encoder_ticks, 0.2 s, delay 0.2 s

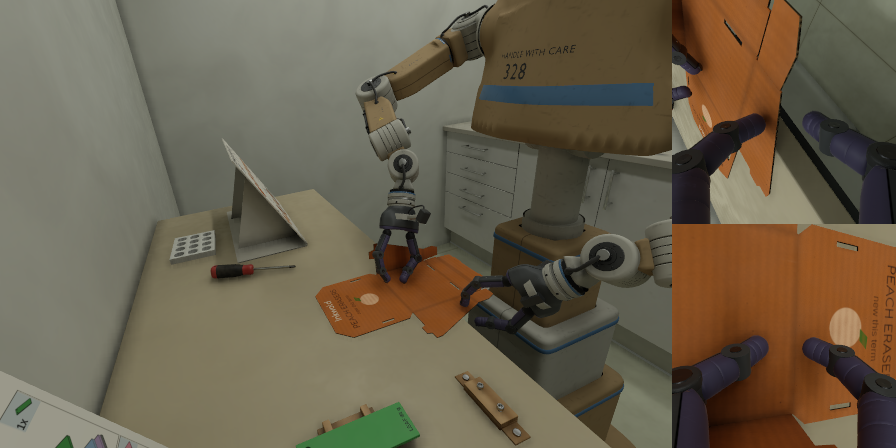R joints 66 15 -103 87 -35 -30 142, 419 -19 884, 34 39 -86, 93 -2 36, 24, tips 0 -19 145, 0 21 147. L joints 26 48 -79 104 -5 -16 42, 336 124 861, 42 -64 -64, -36 53 -77, 26, tips 0 22 146, 0 -21 146. Torso joints 627. Base. Camera 727 529 1287, -30 -87 -40, -93 36 -10
2799,2222,877,3035,1646,1710,3659,24,0,-19,145,0,21,147,2341,2591,1152,3228,1986,1864,2526,26,0,22,146,0,-21,146,627,0,0,2048

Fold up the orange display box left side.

2792,2218,872,3022,1658,1711,3647,28,0,-24,147,0,21,147,2360,2550,1161,3244,1960,1807,2543,27,0,22,146,0,-21,146,627,0,0,2048
